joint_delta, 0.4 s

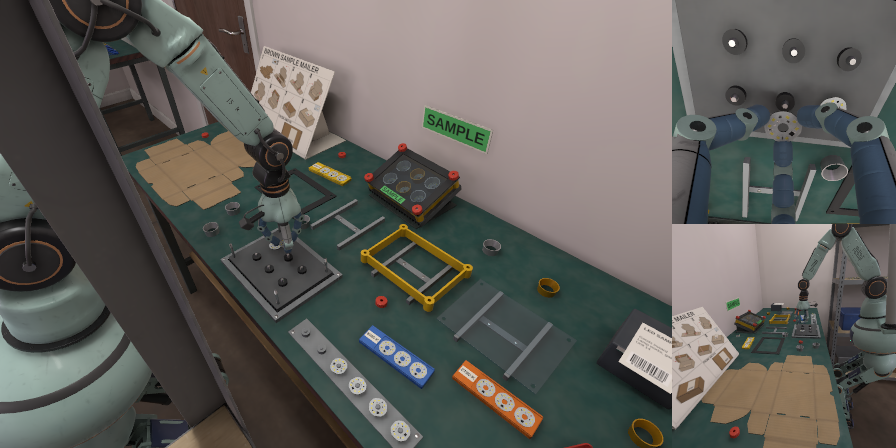R joints -6 20 123 -2 28 -74, 378 44 80, 1 0 -100, 14 99 0, 27, tips 0 -22 146, 18 11 146, -19 10 146. Torso joints 227. Base. Camera 204 -607 694, 32 69 -65, 89 -46 -4

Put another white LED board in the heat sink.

R499549500495451507485t500503499i495497498m504497498
